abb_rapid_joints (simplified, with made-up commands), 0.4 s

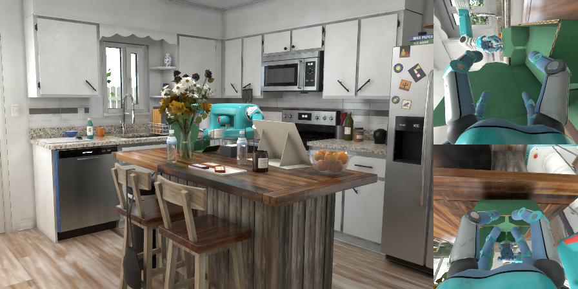R joints 83 72 -78 103 -62 65 87, 461 -224 1054, 0 44 -90, -71 63 31, 33, tips 0 -23 123, 22 0 123, 0 23 123, -22 0 123. L joints 45 55 -50 98 -30 44 139, 455 99 1050, 1 -99 -12, -69 8 -72, 97, tips 0 56 123, 56 0 123, 0 -55 123, -56 0 123. Torso joints 486. Base. Camera 2311 2411 1340, -65 -75 -12, -75 66 0
T_ROB_R: MoveAbsJ [82.9,72.2,-77.6,102.8,-62.3,65.2,87.3], v10, fine, tool0;
T_ROB_R: g_MoveTo 32.7;
T_ROB_R: Set_thumb [0.0,-23.4,122.7];
T_ROB_R: Set_index [22.3,0.0,122.8];
T_ROB_R: Set_middle [0.0,22.8,122.9];
T_ROB_R: Set_ring [-22.2,0.0,122.9];
T_ROB_L: MoveAbsJ [44.7,54.8,-50.1,98.2,-30.2,43.9,138.6], v10, fine, tool0;
T_ROB_L: g_MoveTo 97.3;
T_ROB_L: Set_thumb [0.0,55.5,123.0];
T_ROB_L: Set_index [55.6,0.0,123.3];
T_ROB_L: Set_middle [0.0,-55.1,123.3];
T_ROB_L: Set_ring [-55.8,0.0,123.1];
Set_torso [486.2];
Set_base [0.0,0.0,0.0];

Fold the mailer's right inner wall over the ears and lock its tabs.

T_ROB_R: MoveAbsJ [67.0,73.7,-72.0,97.1,-49.0,56.5,66.2], v200, fine, tool0;
T_ROB_R: g_MoveTo 31.8;
T_ROB_R: Set_thumb [0.0,-23.0,123.3];
T_ROB_R: Set_index [22.0,0.0,122.9];
T_ROB_R: Set_middle [0.0,22.7,123.4];
T_ROB_R: Set_ring [-22.8,0.0,123.2];
T_ROB_L: MoveAbsJ [44.1,54.5,-50.1,97.8,-30.1,44.2,138.1], v10, fine, tool0;
T_ROB_L: g_MoveTo 101.0;
T_ROB_L: Set_thumb [0.0,59.1,123.0];
T_ROB_L: Set_index [55.2,0.0,123.9];
T_ROB_L: Set_middle [0.0,-55.4,123.2];
T_ROB_L: Set_ring [-60.2,0.0,122.8];
